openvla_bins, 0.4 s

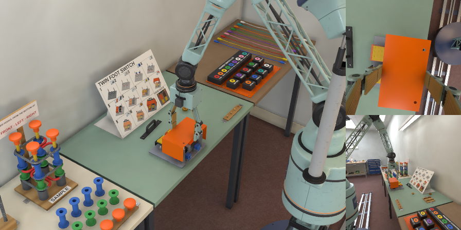R 55 73 2132, -1 80 60, 82 35 -46, 112. Base. Camera 1443, 1 -81 -59

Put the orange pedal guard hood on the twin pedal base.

128 140 137 128 128 128 149 128 128 128
